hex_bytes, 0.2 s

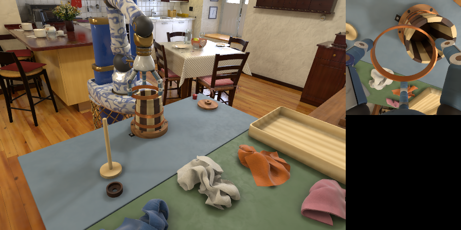R -105 365 863, 0 100 -1, 79 1 61, 122, tips 0 -68 146, 60 36 147, -60 36 145. Base. Camera 598, 2 49 87, 100 -4 0

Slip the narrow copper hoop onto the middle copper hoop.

9409688AE8008008003DE800800800800800800800800800800800800
